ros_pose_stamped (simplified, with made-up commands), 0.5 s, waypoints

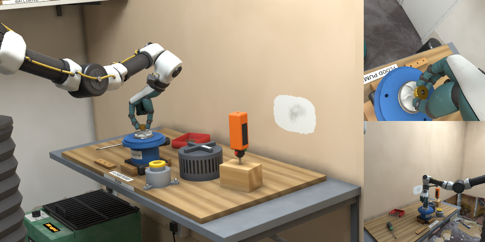R 569 -283 172, 0 0 -100, -5 100 0, 20, tips 16 28 125, 24 63 126, 6 63 126, -10 40 66, -21 39 59. Base. Camera -1112 -1277 640, 87 44 -23, 43 -90 -7
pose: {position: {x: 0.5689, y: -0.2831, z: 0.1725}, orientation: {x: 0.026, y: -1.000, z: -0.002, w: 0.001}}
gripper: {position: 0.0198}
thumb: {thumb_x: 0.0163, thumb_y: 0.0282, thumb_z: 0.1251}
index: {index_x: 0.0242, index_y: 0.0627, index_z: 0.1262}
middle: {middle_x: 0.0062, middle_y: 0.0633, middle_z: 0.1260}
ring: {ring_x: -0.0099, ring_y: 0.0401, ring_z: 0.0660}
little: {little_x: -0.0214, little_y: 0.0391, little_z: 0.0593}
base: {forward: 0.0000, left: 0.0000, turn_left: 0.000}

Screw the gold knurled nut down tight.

pose: {position: {x: 0.5685, y: -0.2841, z: 0.1726}, orientation: {x: 0.025, y: -1.000, z: -0.001, w: 0.001}}
gripper: {position: 0.0010}
thumb: {thumb_x: 0.0173, thumb_y: 0.0573, thumb_z: 0.1131}
index: {index_x: 0.0216, index_y: 0.0471, index_z: 0.1204}
middle: {middle_x: 0.0052, middle_y: 0.0488, middle_z: 0.1192}
ring: {ring_x: -0.0099, ring_y: 0.0401, ring_z: 0.0613}
little: {little_x: -0.0202, little_y: 0.0401, little_z: 0.0547}
base: {forward: 0.0001, left: -0.0001, turn_left: 0.000}
